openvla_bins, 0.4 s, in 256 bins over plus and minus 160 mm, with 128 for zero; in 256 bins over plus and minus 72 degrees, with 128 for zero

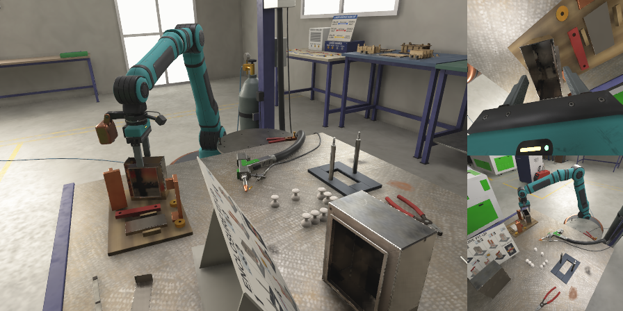R -294 8 1022, 5 91 40, -3 40 -91, 70. Camera 562, -5 -91 -40

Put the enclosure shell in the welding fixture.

128 129 129 128 128 128 162
